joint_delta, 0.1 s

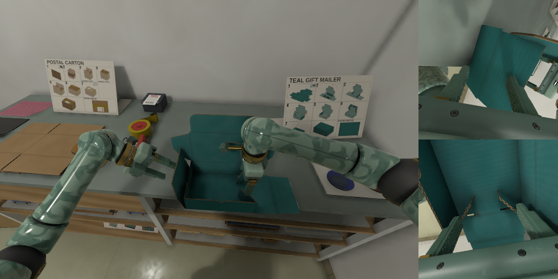R joints 76 27 -81 100 109 -112 15, 451 -90 923, 0 1 -100, 100 5 0, 88. L joints 22 33 -10 111 111 -106 75, 441 175 952, 14 -72 -68, 13 -66 74, 61. Torso joints 349. Base. Head 5 43. Camera 142 8 1391, 73 6 -69, 9 -100 0

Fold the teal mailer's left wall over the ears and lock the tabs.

R486499499489490508487501 L595478428413524431480526 T499 B500500500
